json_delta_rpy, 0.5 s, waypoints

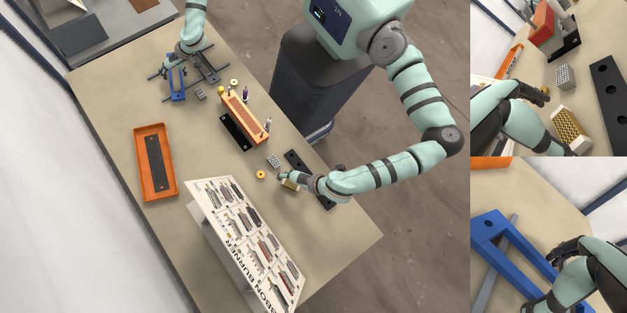R 626 -206 27, 0 0 -100, 93 -37 0, 66, tips 13 0 104, 18 78 105, 3 78 105. L 487 395 54, 0 0 -100, -54 84 0, 79, tips 13 7 104, 18 -84 106, 3 -86 105. Base. Camera 780 454 940, -18 -26 -95, -85 53 2

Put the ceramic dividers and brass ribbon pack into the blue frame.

{"right": {"position": {"x": -0.6, "y": -0.6, "z": -1.7}, "rotation": {"roll": 0.0, "pitch": -0.1, "yaw": 0.0}, "grip": 0.59, "thumb": {"thumb_x": 0.0, "thumb_y": 10.7, "thumb_z": 0.0}, "index": {"index_x": 0.0, "index_y": -10.3, "index_z": 0.0}, "middle": {"middle_x": 0.0, "middle_y": -10.8, "middle_z": 0.0}}, "left": {"position": {"x": -0.5, "y": 0.0, "z": 0.2}, "thumb": {"thumb_x": 0.1, "thumb_y": 0.2, "thumb_z": 0.6}, "index": {"index_x": 0.1, "index_y": -0.9, "index_z": 0.2}, "middle": {"middle_x": 0.0, "middle_y": -0.8, "middle_z": 0.4}}, "base": {"forward": 0.0, "left": -0.1, "turn_left": 0.0}}
